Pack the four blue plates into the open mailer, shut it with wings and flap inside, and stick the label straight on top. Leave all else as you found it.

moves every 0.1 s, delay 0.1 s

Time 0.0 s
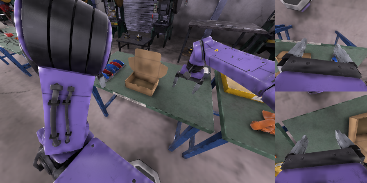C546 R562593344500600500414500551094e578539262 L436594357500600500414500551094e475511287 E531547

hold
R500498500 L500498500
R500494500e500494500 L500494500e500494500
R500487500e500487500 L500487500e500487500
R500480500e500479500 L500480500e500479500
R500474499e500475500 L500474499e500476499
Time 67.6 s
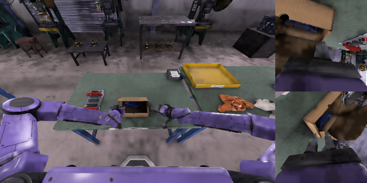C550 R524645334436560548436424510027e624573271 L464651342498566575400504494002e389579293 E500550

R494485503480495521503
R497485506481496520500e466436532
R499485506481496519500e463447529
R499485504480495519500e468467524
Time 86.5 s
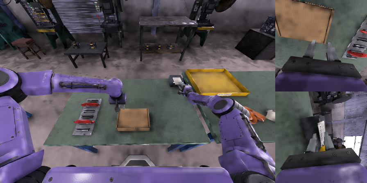C550 R598659411481519596496402519009e595589299 L468639331500600503400500499038e401548294 E500550

hold
R500503499
R500499496
R500494492
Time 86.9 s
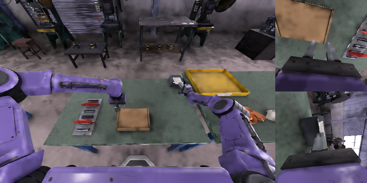C550 R598658411481518596498402518000e596589299 L468639331500600503400500499038e401548295 E500550

R500489487
R501484484
R501482484
R500483484
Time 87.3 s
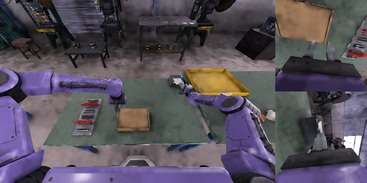C550 R598654406481519596496402519000e602581297 L468639331500600503400500499038e401548295 E500550

R500482479
R500480471e527474477
R497479462e531473469
R490480456
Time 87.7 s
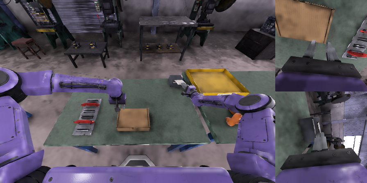C550 R599647397481520596496402519000e611571289 L468640331500600502400500499038e401548294 E500550

R476486456
R463492459
R453498463
R449500464
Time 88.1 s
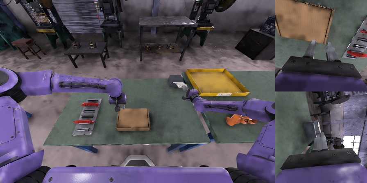C550 R589642382481519596496402519000e617565281 L467639331500600503400500499038e400548295 E500550

R447501465
R448501465
R448501465
R448501466
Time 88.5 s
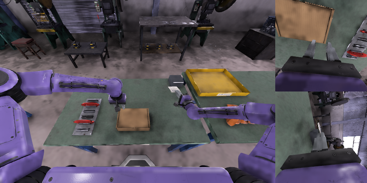C550 R571643369481519596496402519000e616564282 L467639331500600503400500499038e400548294 E500550

R448501466
R448501466
R448501465
R448501465
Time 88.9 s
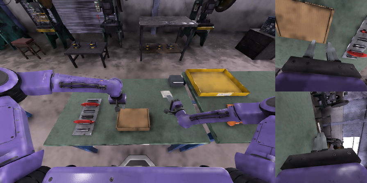C550 R554643358481519596496402519000e613566286 L468639331500600503400500499038e401548294 E500550

R448501465e474519525
R448501465e472522525
R449501465
R449501466
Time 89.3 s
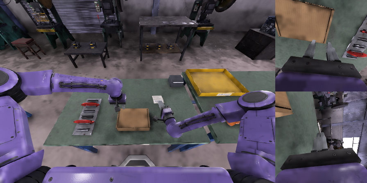C550 R533644343481519596496402519000e601574297 L468639331500600503400500499038e401548295 E500550

R448501465
R448500466
R448501465
R449501465
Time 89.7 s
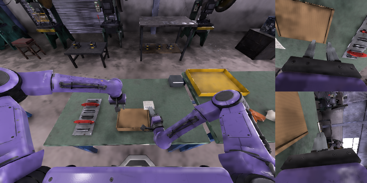C550 R514644331481519596496402519000e583584306 L468639331500600503400500499038e401548294 E500550

R450501466
R453500468
R461500474
R472500481
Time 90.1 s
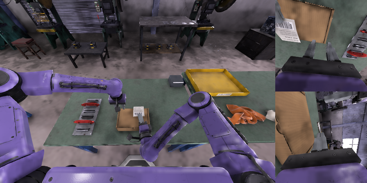C550 R497644318481519596496402519000e563591308 L468639331500600503400500499038e401548295 E500550

R485500489
hold
hold
hold
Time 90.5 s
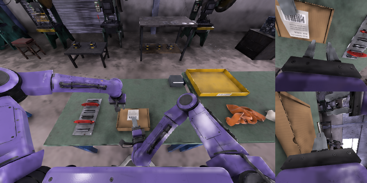C550 R491644314481519596496402519000e558592308 L468639331500600503400500499038e401548295 E500550

hold
R500507500 L508503500
R500515500 L517506500
R501523500e498517495 L530510501
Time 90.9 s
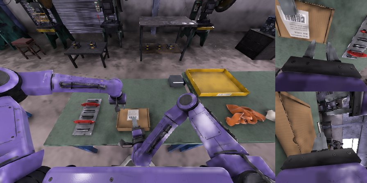C550 R491646315481519596496402519000e558593308 L469640331500600503400500499038e403548296 E500550

R501526500e498519494 L539513501
R501525499e498518494 L544517501
R501521499e499514495 L542519501
R501514499 L531524501
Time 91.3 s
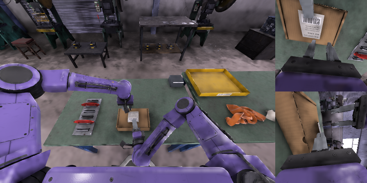C550 R491654314481519596496402519000e556599306 L482645332499600502400499499038e416551303 E500550

R500506499 L519527500e520518511
L508530500e511519508
L502528500e507518506
R499500500500501500500 L500524500e505513504
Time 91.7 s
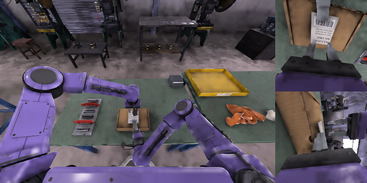C550 R491657314481519596496402519000e556601305 L489654332499600502400499499038e422556306 E500550

L500517500e503510503
L500510500
R501499499500500500512
R501496496
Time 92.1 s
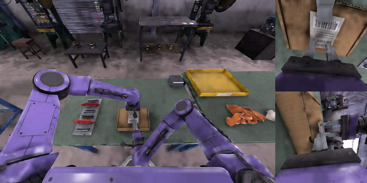C550 R491657315481519596496402519000e556601306 L490660332500600503400500499037e423559307 E500550

R503493491
R509491484e499498501
R517490480500500500507e514507498
R535489485e544512494
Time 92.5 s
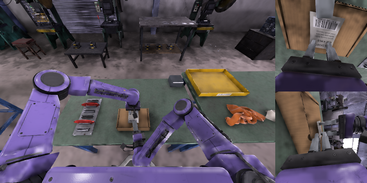C550 R493654310481519596496402519019e557600306 L490660332500600503400500499038e423560307 E500550

R551486495500500500513e569507490
R561486510e579490489
R562487522501500500519e569468493 L500503500
R559490534e553450496 L500497499
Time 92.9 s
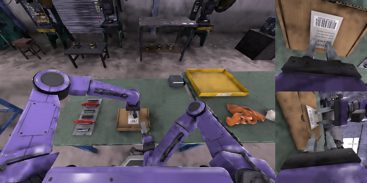C550 R511649309481520596496402519047e582597304 L489660333500600503400500499038e423560307 E500550

R557492542500501500519e544442494 L500490496
R555493546 L500490488
R555494545500501500517 L500496480
R554494543 L500507482
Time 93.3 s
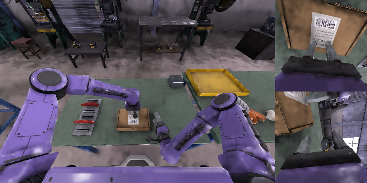C550 R531646324481519596496402519084e597576299 L490657329500600503400500499038e422556306 E500550

R551494541500501500507 L500512490
R541496534 L500511498
R528497524 L500505500
R515499513 L499496499
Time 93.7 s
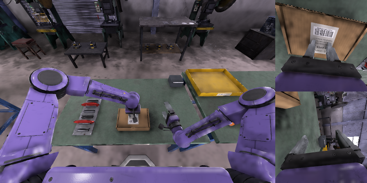C550 R547645337481519596496402518094e604566294 L489660326500600503400500499038e423557307 E500550

R506499506 L499490496e496495498
L500490488e495492497
R500499500500500500500 L500497480e498494498
L500507482e502499500
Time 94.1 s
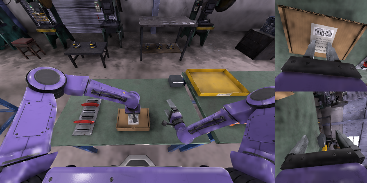C550 R551644340482519596496402519094e606563292 L490658323500600503400500499038e422555305 E500550

L500513491e503505502
L500511498e504508503
L500504500
L500496499
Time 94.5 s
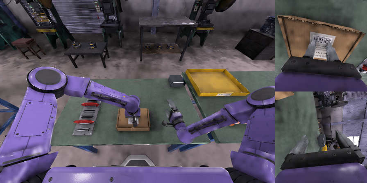C550 R551644341481519596496402519094e606563292 L489660320500600503400500499038e423556306 E500550

L500490496
L500490488
L500497480
L500507482e503502501
